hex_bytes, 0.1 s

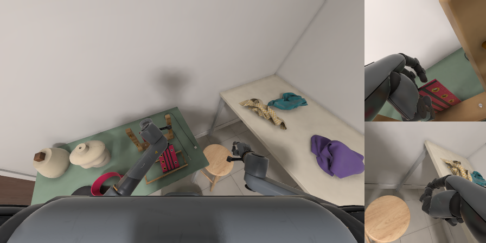R 294 667 234, 0 100 -1, 31 0 95, 0, tips 35 77 95, 29 110 121, 6 40 65, -13 38 59. L -185 641 377, -6 99 11, 51 13 -85, 15, tips 17 -24 108, 26 -68 109, 6 -44 75, -13 -41 67. Head 0 56. Camera 1576, 0 83 56, 100 0 0

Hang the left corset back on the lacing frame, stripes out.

800800800800800800FFF8008008008008008008008008008008008008048068057E68017FBD83800800800800800800800800800800800800800800
